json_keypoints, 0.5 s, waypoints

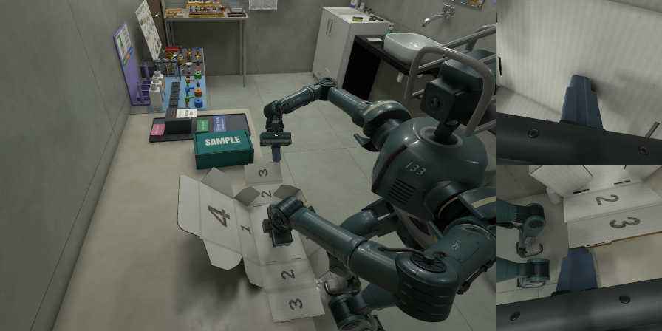R 399 -232 867, 5 73 -68, 100 0 7, 0. L 468 31 815, 3 -37 -93, 1 93 -37, 0. Base. Camera 637 527 1525, -13 -75 -65, -99 15 2
{"right": {"points": [393.3, -319.8, 948.5, 389.0, -231.9, 866.3, 409.0, -231.9, 867.6]}, "left": {"points": [464.9, 75.7, 926.7, 468.6, 40.1, 811.7, 468.4, 21.6, 819.2]}, "base": [0.0, 0.0, 0.000]}

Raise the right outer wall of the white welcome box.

{"right": {"points": [410.2, -205.0, 1042.8, 403.9, -144.5, 938.9, 423.9, -143.8, 940.0]}, "left": {"points": [465.0, 75.1, 916.9, 467.5, 39.8, 801.8, 467.3, 21.2, 809.2]}}
